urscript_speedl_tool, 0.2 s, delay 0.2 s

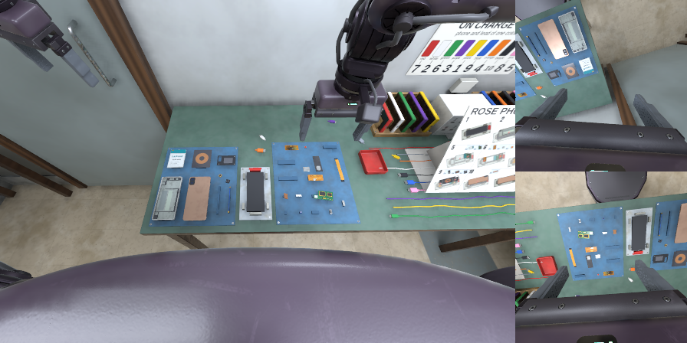R 160 347 292, 0 100 0, -100 0 0, 110. L -391 259 384, 0 99 12, -93 -4 36, 110. Base. Head 0 60. Camera 662, 0 87 49, 100 0 0

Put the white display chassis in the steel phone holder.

speedl(in_tool([0.002, 0.002, -0.001, 0.00, 0.00, 0.00]), a=5) # right
rq_move(0) # right
speedl(in_tool([0.080, 0.055, -0.002, -0.14, -0.27, 1.00]), a=5) # left
rq_move(0) # left
set_base([0.000, 0.000, 0.00])
set_head([0.00, 0.00])
